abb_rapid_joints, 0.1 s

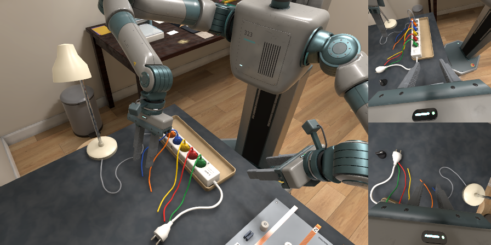R joints 110 20 -116 103 85 -62 -104, 665 -51 106, 34 4 -94, 13 -99 0, 40. L joints 45 54 -24 115 -69 97 -47, 482 243 151, -13 -66 -74, -98 20 0, 66. Torso joints 600. Camera 954 383 708, -55 -51 -66, -68 73 0
T_ROB_R: MoveAbsJ [110.4,20.5,-115.9,102.7,84.7,-62.2,-103.7], vmax, fine, tool0;
T_ROB_R: g_MoveTo 40.1;
T_ROB_L: MoveAbsJ [44.6,54.1,-24.2,114.7,-68.9,96.7,-47.4], vmax, fine, tool0;
T_ROB_L: g_MoveTo 65.8;
Set_torso [600.3];

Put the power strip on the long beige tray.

T_ROB_R: MoveAbsJ [116.0,21.7,-113.1,110.5,88.0,-66.4,-97.5], vmax, fine, tool0;
